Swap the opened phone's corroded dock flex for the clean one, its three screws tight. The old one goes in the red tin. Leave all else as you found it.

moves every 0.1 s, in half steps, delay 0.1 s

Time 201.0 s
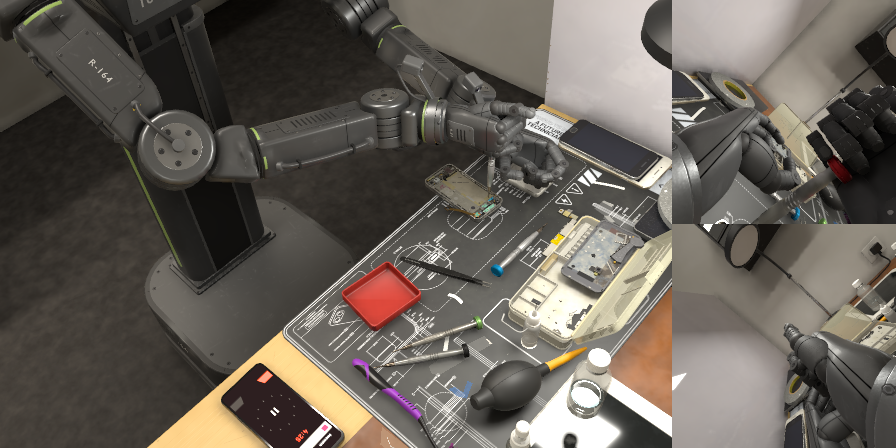C549 R546649427594494535534496406000t546584565i519539548m504538545r489535539l476536553e429640410 L544670412481500402402500519011t515478590i514443592m505464562r492466556l482467550e486660519

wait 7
R496500500
hold
R496502500e504494496
R496502500e507490493
hold
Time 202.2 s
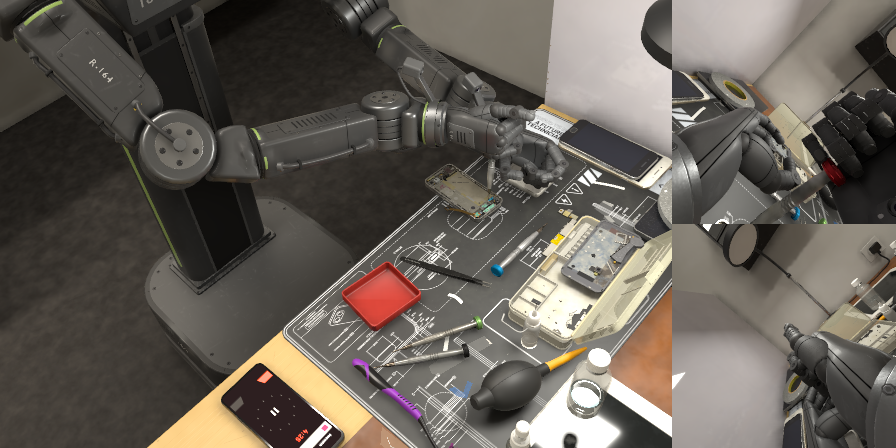C549 R546649427594494534534497406000t546584565i519539548m504538545r489535539l476536553e429640410 L544670412481500402402500519011t515478590i514443592m505464562r492466556l482467550e486660519

hold
hold
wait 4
R498500498
R498502498
R498502498
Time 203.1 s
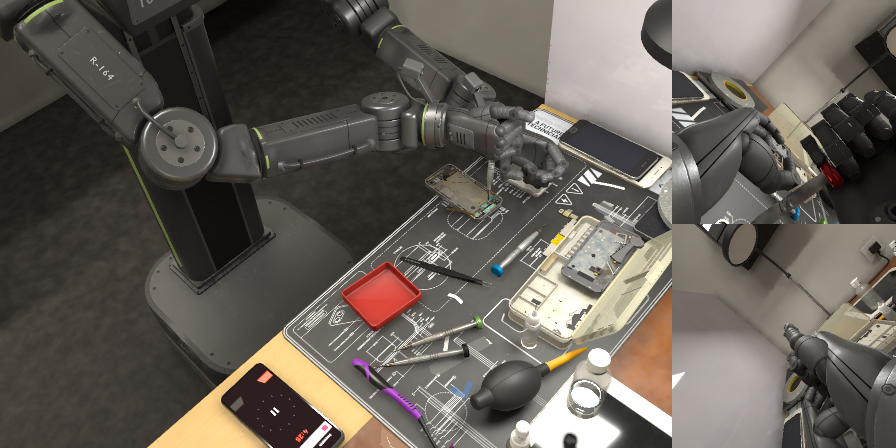C549 R546650426594494534534497406000t546584565i519539548m504538545r489535539l476536553e430639409 L544670412481500402402500519011t515478590i514443592m505464562r492466556l482467550e486660519

hold
hold
L498498500
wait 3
R496496500
R496494500
